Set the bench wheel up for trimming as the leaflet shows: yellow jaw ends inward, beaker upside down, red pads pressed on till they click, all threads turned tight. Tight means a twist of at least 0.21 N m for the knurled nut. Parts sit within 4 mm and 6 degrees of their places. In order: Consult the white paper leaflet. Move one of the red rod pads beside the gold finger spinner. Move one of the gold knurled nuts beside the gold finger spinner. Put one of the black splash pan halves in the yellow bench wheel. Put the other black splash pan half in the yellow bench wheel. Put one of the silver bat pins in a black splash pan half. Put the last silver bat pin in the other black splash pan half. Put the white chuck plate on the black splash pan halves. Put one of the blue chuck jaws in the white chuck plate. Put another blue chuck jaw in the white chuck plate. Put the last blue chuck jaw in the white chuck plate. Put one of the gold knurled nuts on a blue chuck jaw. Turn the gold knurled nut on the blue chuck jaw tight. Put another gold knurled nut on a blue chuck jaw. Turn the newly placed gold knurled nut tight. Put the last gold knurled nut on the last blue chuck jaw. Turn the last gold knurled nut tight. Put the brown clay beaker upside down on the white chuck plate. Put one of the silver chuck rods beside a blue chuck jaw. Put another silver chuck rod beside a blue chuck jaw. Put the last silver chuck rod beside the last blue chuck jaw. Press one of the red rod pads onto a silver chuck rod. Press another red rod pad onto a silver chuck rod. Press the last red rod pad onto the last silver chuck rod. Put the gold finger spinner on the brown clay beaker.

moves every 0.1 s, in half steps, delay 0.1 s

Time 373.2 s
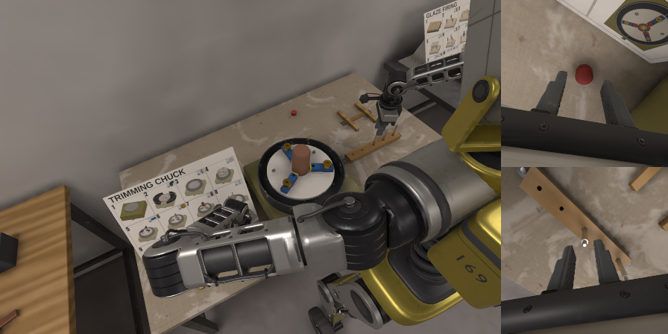C552 R598696428499600500513500599025e655604403 L468712331500600500576500565046e451606281

R502550500500498498500
R502548500
R502534498
R500518500
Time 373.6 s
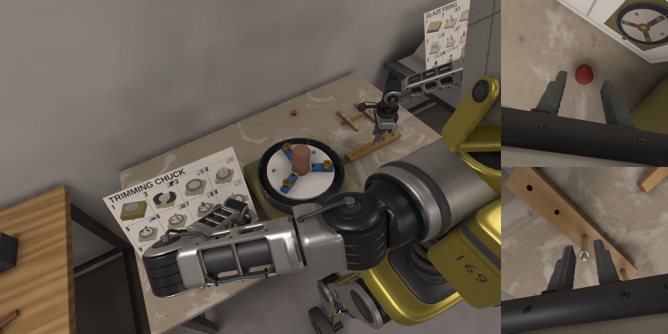C552 R598705428500600500512500599025e652609404 L468712331500600500576500565046e451606281

hold
R500502500
R498500500500500500475
hold
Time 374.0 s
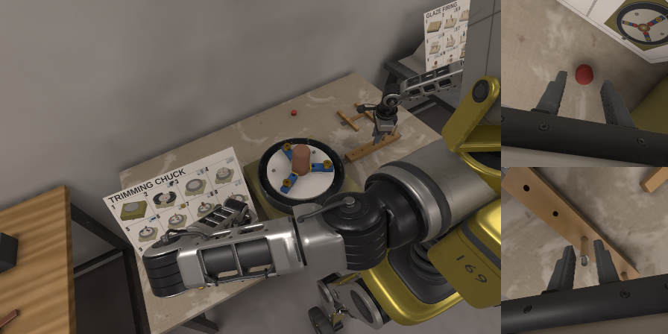C552 R598706428500600500512500599014e651609404 L468712331500600500576500565046e451606281

R500500500
hold
R500494500
R500464500
R498432498
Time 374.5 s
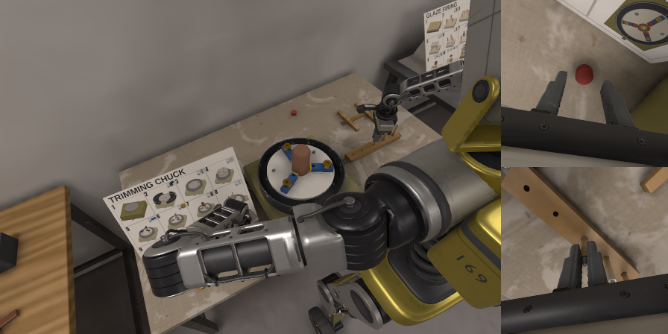C552 R598705428500600500512500599009e653608404 L468712331500600500576500565046e451606281

R487420494500504500500
R470426488500508500500
R449438478500516500500e479472513
R430448470500526500500
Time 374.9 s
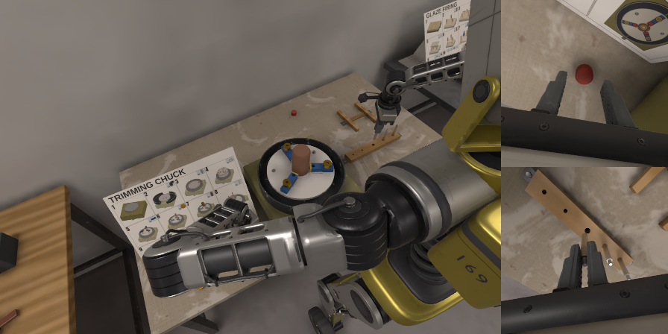C552 R595691427500600500515500599008e655602404 L468712331500600500576500565046e451606281

R417452466500530500500
R413454463498530500500
R411456463500530500500
R413458463500530500500
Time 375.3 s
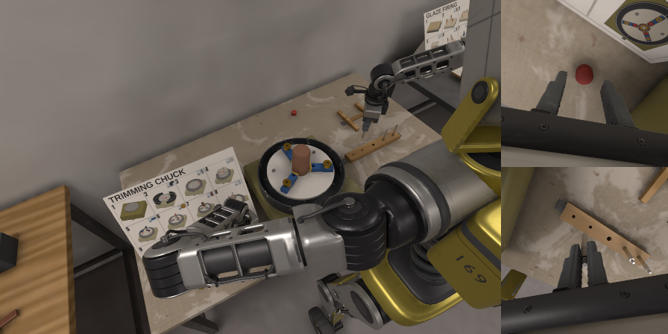C552 R577679419500600500537500593008e641598409 L468712331500600500576500565046e451606281

R413456463500530500500
R411454463500530500500e425480509
R411456463500530500500
R411456463500530502500
